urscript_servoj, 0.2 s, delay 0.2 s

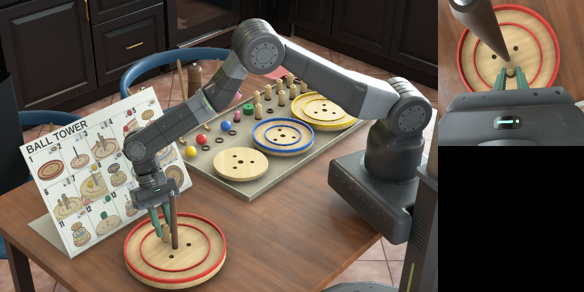R joints -78 67 53 27 71 -119, 156 614 59, -45 -4 -89, -9 100 0, 21. Torso joints 478. Base. Camera -1066 1063 1152, 75 -37 -55, -44 -90 -1
servoj([-1.3530, 1.1776, 0.9198, 0.4760, 1.2372, -2.0851])
rq_move(207)
set_torso([0.478])
set_base([0.000, 0.000, 0.0000])

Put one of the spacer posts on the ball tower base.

servoj([-1.3517, 1.1890, 0.9172, 0.4809, 1.2302, -2.0912])
rq_move(173)
set_base([0.000, 0.000, 0.0001])
